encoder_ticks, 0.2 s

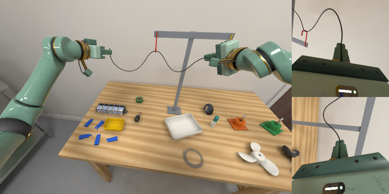R joints 96 50 -85 104 -151 47 -62, 644 -171 1263, 88 35 -33, 20 36 91, 2. L joints 53 42 -20 100 -148 70 173, 643 280 1259, 88 -34 -33, 33 94 -7, 2. Torso joints 409. Base. Camera 127 14 1454, 74 12 -66, 16 -99 0
3144,2612,1076,3228,333,2584,1343,2,2656,2522,1817,3191,368,2841,4012,2,409,0,0,2048

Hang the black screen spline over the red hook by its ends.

3078,2589,1073,3232,307,2565,1387,0,2580,2481,1832,3203,357,2836,4011,0,410,0,0,2048
